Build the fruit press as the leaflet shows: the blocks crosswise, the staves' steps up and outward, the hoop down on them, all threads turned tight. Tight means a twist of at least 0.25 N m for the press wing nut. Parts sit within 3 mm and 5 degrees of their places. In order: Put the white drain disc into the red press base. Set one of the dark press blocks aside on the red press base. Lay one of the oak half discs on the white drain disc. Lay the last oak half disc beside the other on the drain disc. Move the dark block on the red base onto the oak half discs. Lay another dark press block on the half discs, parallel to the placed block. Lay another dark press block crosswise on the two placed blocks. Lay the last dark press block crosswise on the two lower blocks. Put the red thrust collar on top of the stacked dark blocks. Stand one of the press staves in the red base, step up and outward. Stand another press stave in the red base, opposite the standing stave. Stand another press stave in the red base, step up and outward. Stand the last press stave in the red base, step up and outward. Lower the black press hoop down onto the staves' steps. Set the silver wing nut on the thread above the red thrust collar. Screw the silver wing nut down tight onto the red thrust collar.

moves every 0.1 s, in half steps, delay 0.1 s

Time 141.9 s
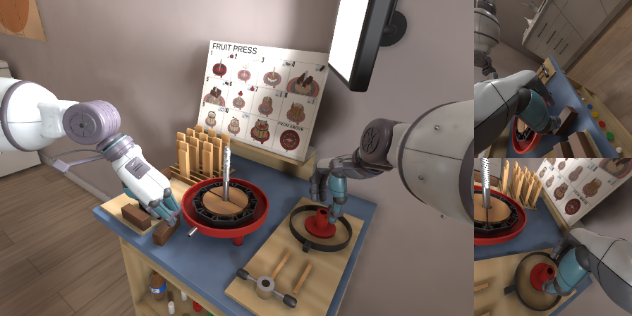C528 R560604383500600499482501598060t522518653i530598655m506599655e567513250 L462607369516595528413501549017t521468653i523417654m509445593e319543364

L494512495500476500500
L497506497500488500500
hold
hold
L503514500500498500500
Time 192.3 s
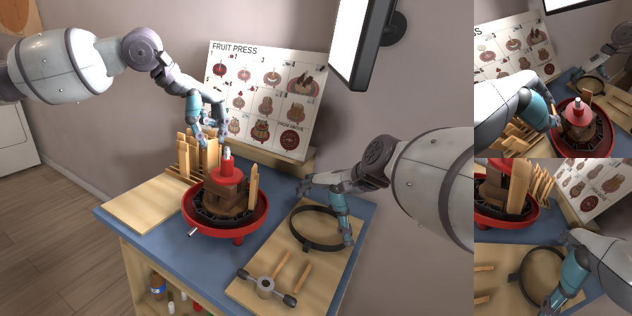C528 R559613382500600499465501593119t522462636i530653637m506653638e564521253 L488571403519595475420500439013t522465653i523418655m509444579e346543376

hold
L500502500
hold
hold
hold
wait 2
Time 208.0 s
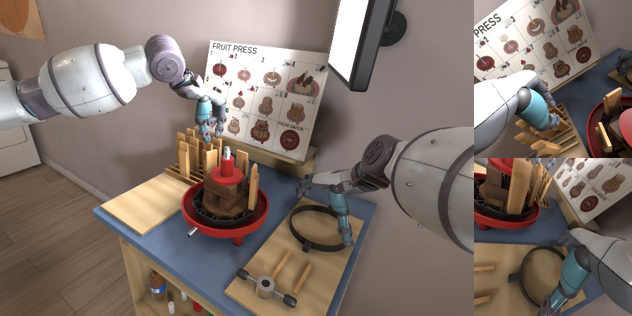C528 R559613382500600499465501593119t522462636i530653637m506653638e564521253 L484581432506600503446505416008t521463653i524422655m508446593e360554372

L489516517506478503500
hold
L499504501
hold
hold
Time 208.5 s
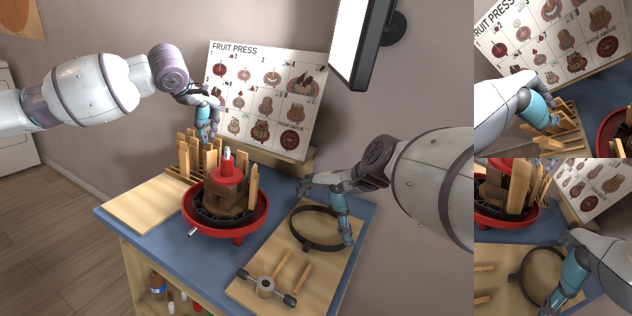C528 R559613382500600499465501593119t522462636i530653637m506653638e564521253 L482584435504600507458508410008t522463653i524422655m508446593e361556371

L500514500
L500526500
L500532500
L500528503t500497500i500501500
L499516501t500494500i500504500
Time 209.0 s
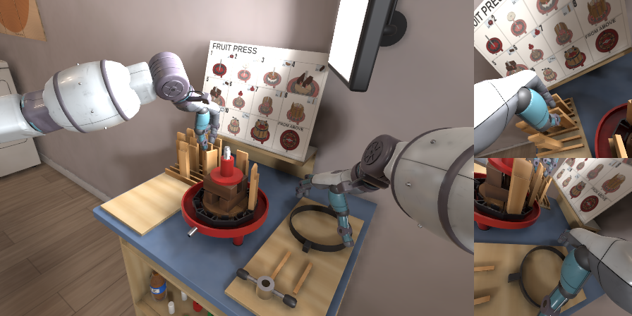C528 R559613382500600499465501593119t522462636i530653637m506653638e564521253 L482590435503600506458507410007t522461653i524423655m508446593e361558369

L500504500
Lt500495500i501505500
Lt500495500i501505500
Lt500495500i501505500
Lt499495500i500505500
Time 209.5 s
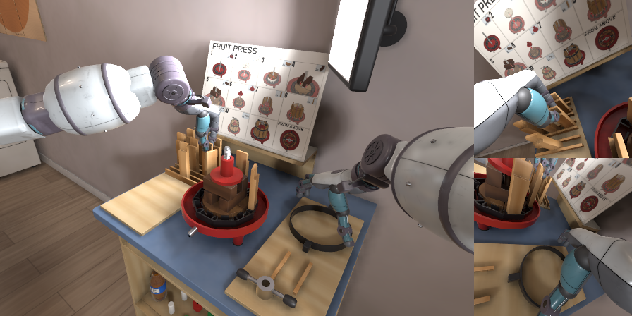C528 R559613382500600499465501593119t522462636i530653637m506653638e563521253 L482590435504600507458508410000t522454654i524429655m508446593e361558369

Lt500496499i500504499m500500499
Lt501490496i501510496m500500496
Lt502484493i503516493
L500498500t502483493i503516493m500500496
L500484500t502483494i503517494m500500496e496490507
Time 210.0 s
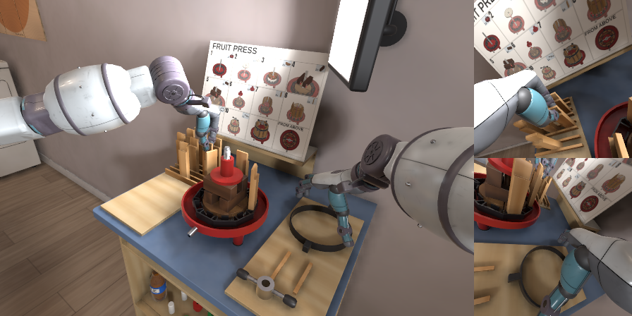C528 R559613382500600499465501593119t522462636i530653637m506653638e564521253 L482590435504600507458507410000t521453653i525430654m509446588e361558369

L501468499500504500500m500500496
L505458491500520500500m500500496
L509456484497538503500m500500496
L510458480496550504500
L515464478494558503500m500500496
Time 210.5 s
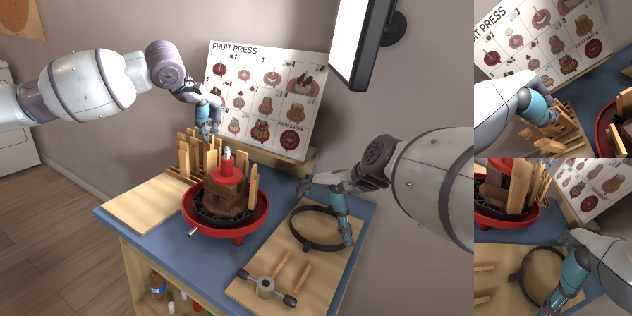C528 R559613382500600499465501593119t522462636i530653637m506653638e564521253 L484579432503600505433505426000t521453653i525431655m509445582e358551373

L516472474494560503500
L516472477494562503500
L515474478496562502500m500499498
L515474478496562502500
L513478477496560502500
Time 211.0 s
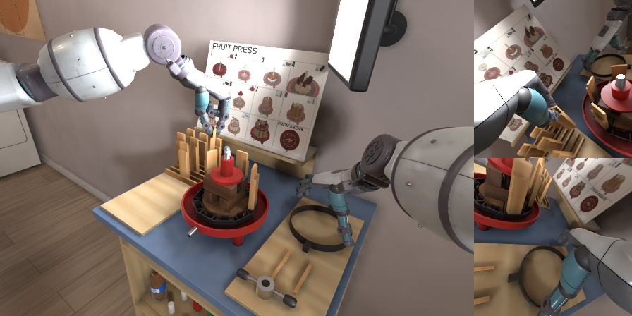C528 R559613382500600499465501593119t522462636i530653637m506653638e564521253 L488572426501600501405502469000t521453653i525431655m509445579e359544378

L515480478496560502500
L515484478496562502500
L515484478499562501500
L515488478499562501500
L513488480499562501500
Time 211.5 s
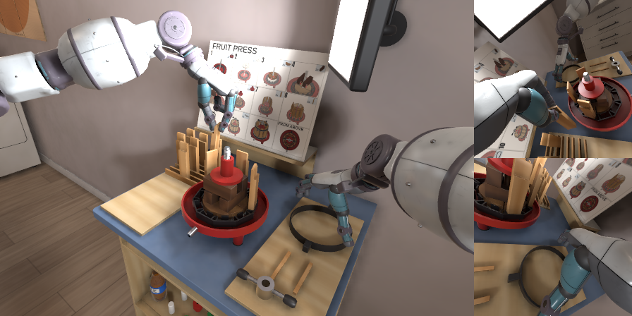C528 R559613382500600499465501593119t522462636i530653637m506653638e564521253 L491568420500600499403500525000t521453653i525431655m509444579e370539381

L513490480497562500500
L512492481497560500500
L513494480499560501500
L515494478499562501500e567472507
L513496477497562500500e570472504
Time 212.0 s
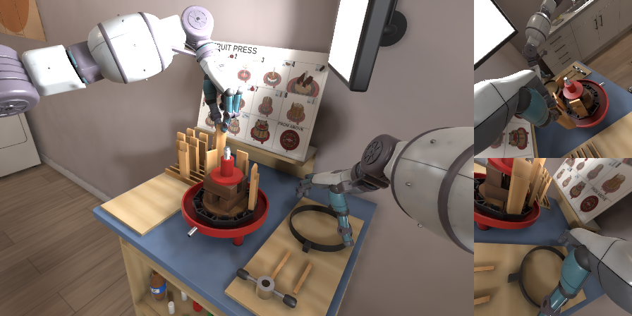C528 R559613382500600499465501593119t522462636i530653637m506653638e564521253 L494566414500600498432501573000t521453653i525431655m509444579e386534383

L513500477496560499500e569476498
L513504474493560499500e569476495
L512510473493556499500e559468500
L510524474493542499500e541478500
L508532480494526500500e523488499
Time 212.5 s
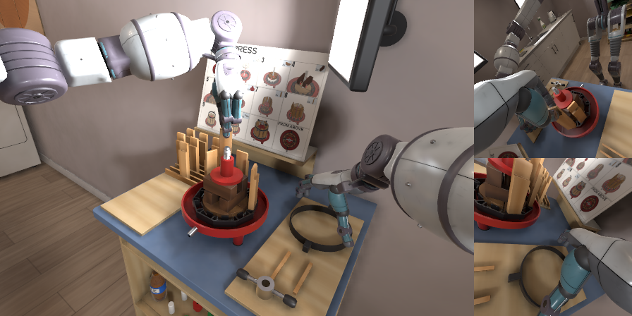C528 R559613382500600499465501593119t522462636i530653637m506653638e563521253 L498568407501600493476507597000t521453653i525431655m509444579e401528383

L502534486497512500500t503483494e510494501
L500520494500504500500e499494501
L500506500e497494503
hold
hold
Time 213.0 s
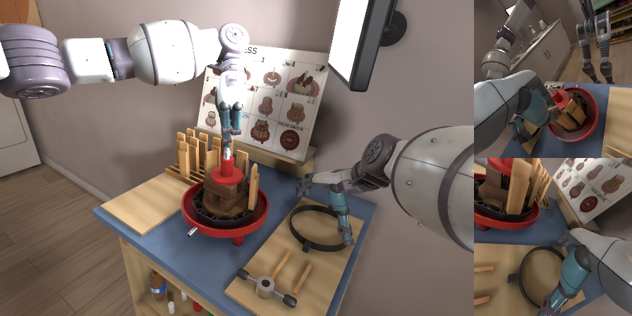C528 R559614382499600499464501593119t522462636i530653637m506653638e564521253 L498573405500600491481508598000t521453653i525431655m509444579e402527383

L500498500
hold
L499504501497498500500
L500500503496498499500
L500500503
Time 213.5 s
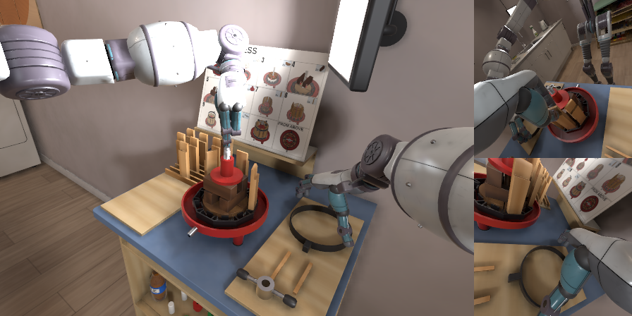C528 R559613382500600499465501593119t522462636i530653637m506653638e564521253 L498573406501599490480510598000t521453653i525431655m509444579e402527383

L500504500
L500504500
L500504500
L500506500
L500508500
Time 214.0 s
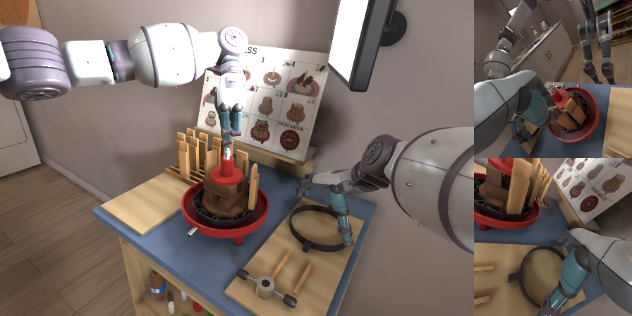C528 R559613382500600499465501593119t522462636i530653637m506653638e564521253 L498574406501599490480510598000t521453653i525431655m509444579e402527383

L500510500
L500512500
hold
hold
hold
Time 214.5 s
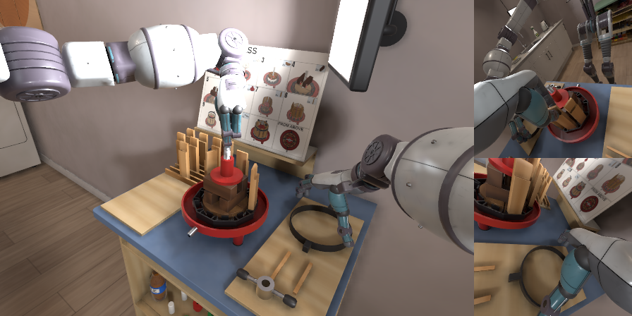C528 R559613382499600499465501593119t522462636i530653637m506653638e563521253 L498575406501599490481510598000t521452652i525431655m509444579e403528383

hold
L499504501
L499498501t505484495
L499494501
L499490501
L500490500
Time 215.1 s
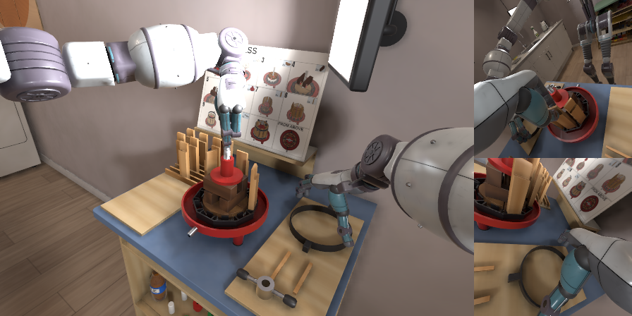C528 R559613382500600499465501593119t522462636i530653637m506653638e564521253 L498573406501599490480510598000t522453653i525431655m509444579e402527383

hold
hold
hold
L501502501501498499500
L501502501501496499500
